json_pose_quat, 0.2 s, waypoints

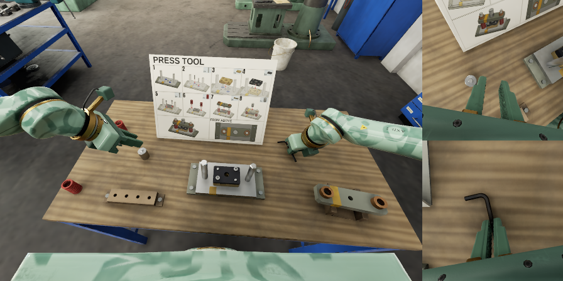R 462 -300 21, 26 3 -97, 14 -99 1, 6. L 413 221 153, 34 -38 -86, -72 -70 3, 22. Base. Head 0 54. Camera 124 0 551, 59 0 -81, 0 -100 0
{"right": {"position": [0.462, -0.300, 0.021], "rotation": [0.005, -0.989, -0.072, -0.131], "gripper": 0.006}, "left": {"position": [0.413, 0.221, 0.153], "rotation": [0.116, 0.889, -0.373, 0.238], "gripper": 0.022}, "base": [0.000, 0.000, 0.000], "head": [0.001, 0.942]}

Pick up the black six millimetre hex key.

{"right": {"position": [0.459, -0.290, 0.052], "rotation": [0.010, -0.987, -0.089, -0.131], "gripper": 0.000}, "left": {"position": [0.414, 0.200, 0.173], "rotation": [0.183, 0.894, -0.348, 0.216]}}
